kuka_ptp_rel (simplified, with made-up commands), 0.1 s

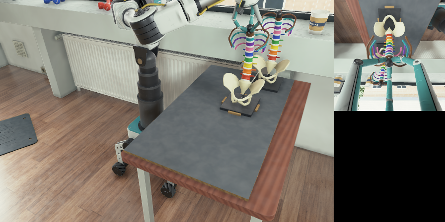R joints 100 45 -71 83 -65 91 74, 571 -83 1128, 1 53 -85, -86 43 26, 17, tips 0 -15 198, 12 6 199, -15 9 198. Torso joints 292. Base. Camera 824 -1169 1451, -43 71 -55, 87 50 -4

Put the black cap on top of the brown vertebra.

PTP_REL {A1 0.09, A2 -0.16, A3 -0.14, A4 0.06, A5 -0.24, A6 -0.01, A7 0.24}
GRIP(2.7)
